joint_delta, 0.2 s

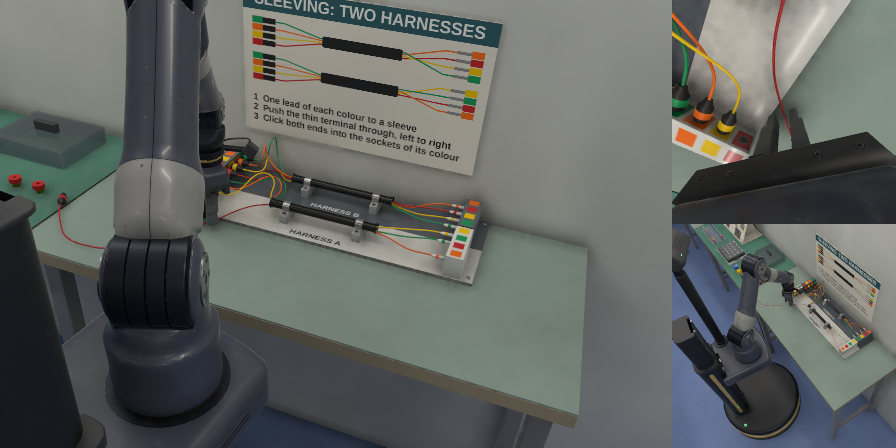R joints -29 42 94 0 44 -118, 441 212 20, 0 0 -100, -55 -84 0, 18. Torso joints 456. Base. Camera -380 -430 691, 76 34 -55, 44 -89 6

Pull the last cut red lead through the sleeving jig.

R503502503506494493482 B500500500
